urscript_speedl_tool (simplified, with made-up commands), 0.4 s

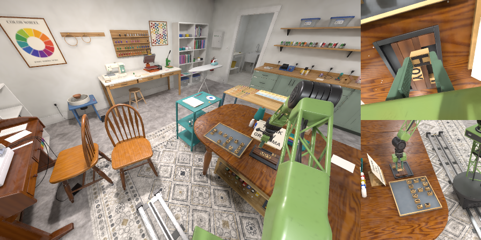R 711 808 723, 0 100 0, 69 0 72, 35. Base. Camera 878, 0 59 81, 100 0 0

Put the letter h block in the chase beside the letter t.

speedl(in_tool([-0.173, 0.046, 0.029, -0.01, -0.01, 0.02]), a=5)
rq_move(201)
set_base([0.000, 0.000, 0.000])
